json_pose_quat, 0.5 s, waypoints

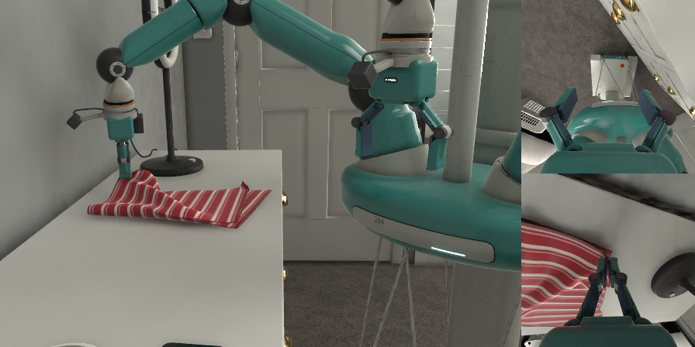R 470 -558 859, -9 -16 -98, -47 -86 18, 4. L 394 71 972, 0 0 -100, 0 -100 0, 96. Camera 951 409 1127, -65 -71 -26, -73 68 -1
{"right": {"position": [0.470, -0.558, 0.859], "rotation": [0.086, 0.965, -0.247, -0.022], "gripper": 0.004}, "left": {"position": [0.394, 0.071, 0.972], "rotation": [0.001, 1.000, 0.000, -0.001], "gripper": 0.096}}

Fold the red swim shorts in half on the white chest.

{"right": {"position": [0.467, -0.561, 0.844], "rotation": [0.087, 0.965, -0.247, -0.022], "gripper": 0.006}}
